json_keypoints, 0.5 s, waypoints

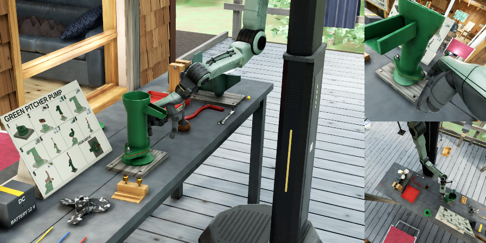R 294 458 874, -4 24 -97, 99 15 -1, 43, tips 20 12 147, 19 95 148, 8 52 89, -13 48 79. Base. Camera -606 2273 1761, 38 -84 -38, -91 -41 1
{"arm": {"points": [299.3, 430.3, 990.6, 263.1, 453.6, 874.3, 325.5, 463.3, 873.9], "thumb": [19.9, 11.7, 147.4], "index": [19.0, 95.3, 148.3], "middle": [8.0, 52.5, 89.5], "ring": [-13.5, 48.1, 79.3]}, "base": [0.0, 0.0, 0.000]}

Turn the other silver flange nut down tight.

{"arm": {"points": [313.3, 465.1, 990.4, 275.8, 488.4, 874.1, 340.7, 498.5, 873.7], "thumb": [20.0, 11.7, 147.4], "index": [19.2, 99.8, 148.3], "middle": [8.0, 52.5, 89.6], "ring": [-13.5, 48.1, 79.4]}}
